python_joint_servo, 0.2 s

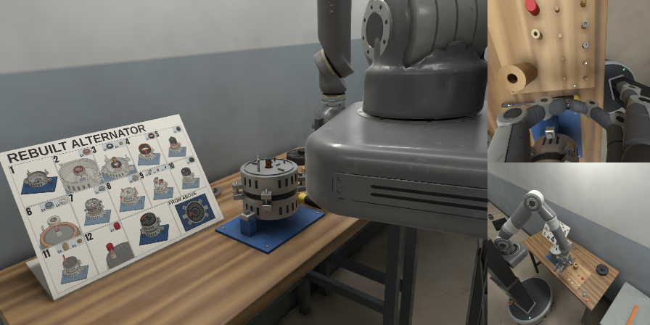R joints 52 38 -10 121 11 25 121, 278 -390 86, 0 0 -100, -92 39 0, 3, tips 0 -15 158, 30 95 176, 0 11 160, -30 102 174. Torso joints 855. Base. Camera 21 530 433, 47 -82 -31, -88 -48 -7
arm.servo_j([0.904, 0.664, -0.178, 2.115, 0.186, 0.444, 2.112])
arm.gripper.move(0.003)
arm.move_thumb(0.000, -0.015, 0.158)
arm.move_index(0.030, 0.095, 0.176)
arm.move_middle(0.000, 0.011, 0.160)
arm.move_ring(-0.030, 0.102, 0.174)
torso.move(0.855)
base.move(0.000, 0.000, 0.000)

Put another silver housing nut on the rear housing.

arm.servo_j([0.824, 0.606, -0.150, 2.131, 0.091, 0.484, 2.054])
arm.gripper.move(0.000)
arm.move_thumb(0.000, -0.011, 0.156)
arm.move_middle(0.000, 0.005, 0.157)
arm.move_ring(-0.030, 0.107, 0.170)
